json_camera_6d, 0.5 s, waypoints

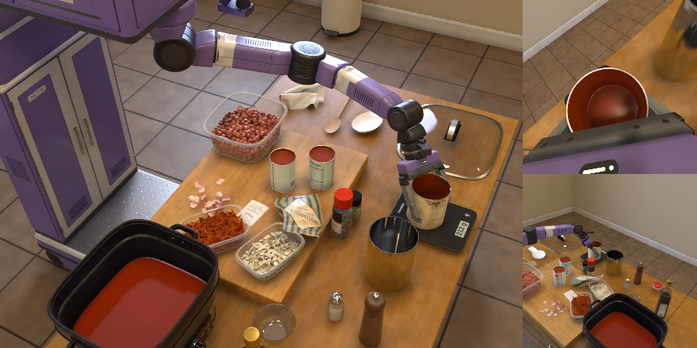R 467 87 1696, 31 93 18, -88 35 -32, 101. Camera 1329, -4 -72 -69
{"arm": {"position": [0.467, 0.087, 1.696], "rotation": [0.356, 0.056, -0.933, -0.881, 0.353, -0.315], "gripper": 0.101}}

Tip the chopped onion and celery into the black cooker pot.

{"arm": {"position": [0.467, 0.088, 1.697], "rotation": [0.357, 0.056, -0.933, -0.881, 0.353, -0.316], "gripper": 0.110}}
